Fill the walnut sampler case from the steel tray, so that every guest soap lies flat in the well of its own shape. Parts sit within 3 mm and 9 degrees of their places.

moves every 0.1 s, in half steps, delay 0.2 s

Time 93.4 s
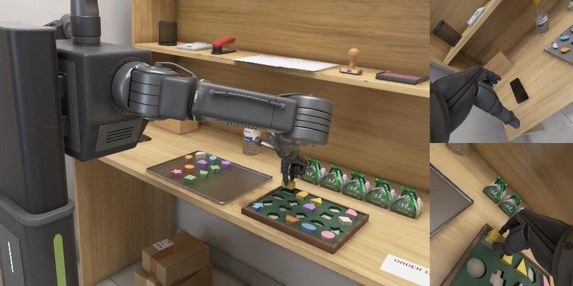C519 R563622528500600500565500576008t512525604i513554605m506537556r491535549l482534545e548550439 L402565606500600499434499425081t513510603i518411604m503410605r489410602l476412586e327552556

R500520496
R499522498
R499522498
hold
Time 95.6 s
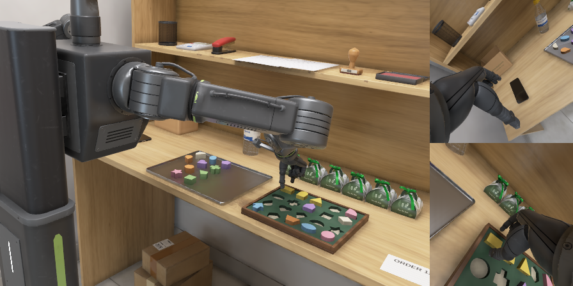C519 R561622529500600500566500575029t512511604i512568605m505537561r492535552l481534548e548551441 L402565606500600499434499425081t513510603i518411604m503410605r489410602l476412586e327552556

R402484599500498500500r500500502e496510606
R394492609l501500501e488510622
R391496612
R390502613502498499500r500499501
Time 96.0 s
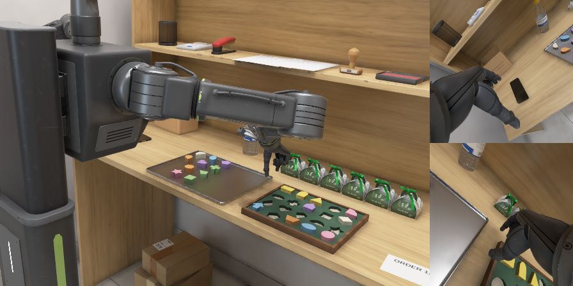C519 R547619544500600499566501575029t512510604i512568605m505537562r492535554l482534549e548551456 L402565606500600499434499425081t513510603i518411604m503410605r489410602l476412586e327552556

R391504612l500499501
R394510609e448522626
R400512603e441518619
R415520585502498499500
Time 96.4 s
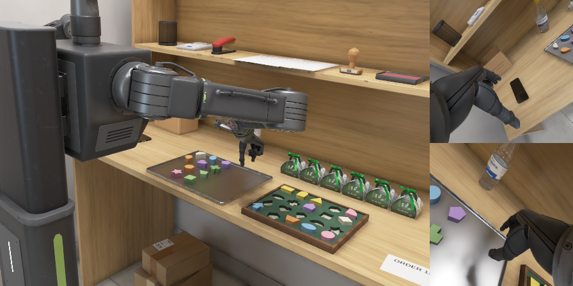C519 R529620563500600499565500576029t512510604i512568605m505537562r492534555l482533550e542555477 L402565606500600499434499425081t513510603i518411604m503410605r489410602l476412586e327552556

R438524561
R464524534
R485516513
R495506503
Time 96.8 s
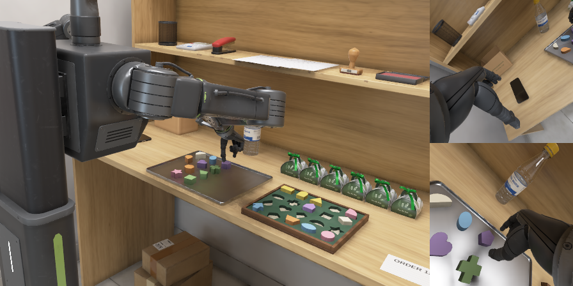C519 R517623576500600499565500576029t512510604i512568605m505537562r492534555l482533550e533558491 L402565606500600499434499425081t513510603i518411604m503410605r489410602l476412586e327552556

hold
hold
hold
R501512497t500505500i500495500
R501522497
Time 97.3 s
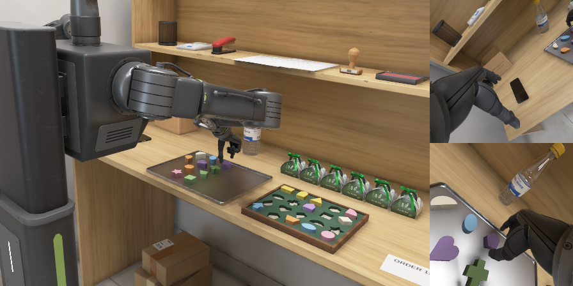C519 R517624576500600500565500576029t512510604i512568605m505537562r492534555l482533550e533559492 L402565606500600499434499425081t513510603i518411604m503410605r489410602l476412586e327552556

R501526497t500505500i500495500
R499518498t500504500i500495500
Rt500504500i500495500
Rt500504500i500495500
